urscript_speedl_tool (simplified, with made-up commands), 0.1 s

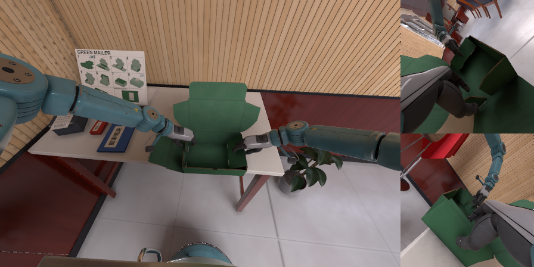R 171 521 353, -36 91 19, -93 -36 -2, 22, tips 15 22 124, 15 74 125, 6 44 66. L -59 512 387, 6 97 25, -100 7 -4, 21, tips 15 -22 124, 15 -72 125, 7 -43 74. Base. Head 3 49. Camera 1358, 0 75 66, 100 0 0

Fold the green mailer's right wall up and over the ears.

right: speedl(in_tool([0.000, 0.000, 0.000, 0.00, 0.00, 0.00]), a=5)
right: rq_move(236)
right: set_thumb([0.000, 0.000, 0.000])
right: set_index([0.000, 0.000, 0.000])
right: set_middle([0.000, 0.000, 0.000])
left: speedl(in_tool([-0.012, -0.003, -0.080, 0.28, -0.25, -0.63]), a=5)
left: rq_move(186)
left: set_thumb([-0.001, 0.012, 0.000])
left: set_index([0.000, 0.000, 0.000])
left: set_middle([0.000, 0.000, 0.000])
set_base([0.000, 0.000, 0.00])
set_head([0.00, 0.00])
